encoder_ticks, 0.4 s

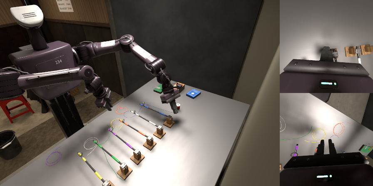R joints 107 4 -104 98 -57 14 -20, 392 133 974, -4 29 -96, -47 84 27, 14. L joints 100 47 -120 65 -42 11 106, 704 366 939, 49 -13 -86, -18 -98 5, 0. Torso joints 728. Base. Camera 1033 -230 1545, -59 58 -57, 74 67 -9
3260,2096,860,3168,1396,2212,1822,14,3188,2587,687,2791,1575,2178,3256,0,728,0,0,2048

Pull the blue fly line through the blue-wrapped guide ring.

3327,2274,793,3391,1389,2213,1598,14,3121,2535,692,2697,1627,2192,3242,14,728,0,0,2048
